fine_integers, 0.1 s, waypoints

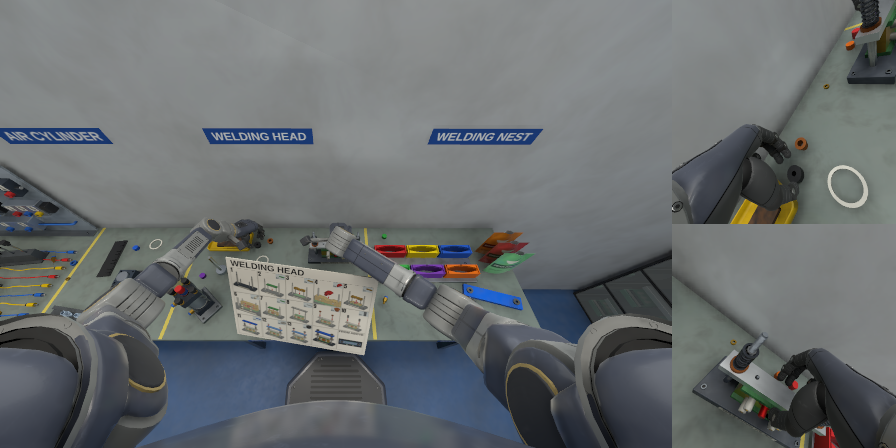R 533 2 95, 1 -1 -100, 100 1 1, 39, tips 15 20 124, 24 74 125, 6 74 125, -10 40 62, -22 40 56. L 574 325 45, 0 0 -100, -86 50 0, 34, tips 15 -22 125, 23 -72 126, 6 -71 125, -10 -40 67, -22 -39 60. Base. Head 0 54. Camera 107 2 821, 58 0 -81, 0 -100 0
53296,186,9481,22023,22177,-41,3932,1478,1968,12426,2361,7353,12517,637,7448,12517,-974,4047,6235,-2171,3961,5637,57443,32501,4500,15653,-27216,15,3424,1477,-2204,12469,2350,-7157,12571,588,-7098,12547,-995,-4018,6656,-2173,-3877,5952,0,0,0,5,9495

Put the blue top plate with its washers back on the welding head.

53311,153,12349,21978,22262,-65,5513,1479,1138,12427,2361,8253,12517,637,8239,12516,-974,4046,6515,-2138,3932,5820,57424,32471,4595,15844,-27171,-6,3331,1497,-2252,12486,2346,-7158,12574,590,-7053,12501,-1008,-4006,6618,-2155,-3873,5948,-9,-49,-2,4,9400
